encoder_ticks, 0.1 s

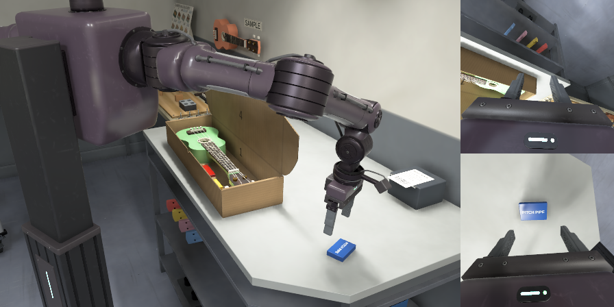R joints 91 94 -116 97 -65 3 3, 332 -505 95, 0 10 -99, -100 1 0, 89. L joints 87 112 -109 139 -46 -26 105, 347 361 174, 47 0 -88, -1 100 0, 50. Torso joints 804. Base. Camera -515 -849 683, 71 57 -41, 62 -79 -2
3087,3115,733,3146,1305,2084,2077,89,3036,3319,806,3632,1522,1755,3247,50,804,0,0,2048

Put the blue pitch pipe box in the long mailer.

3078,3099,733,3096,1315,2102,2083,89,3036,3320,805,3632,1523,1756,3245,50,804,0,0,2048
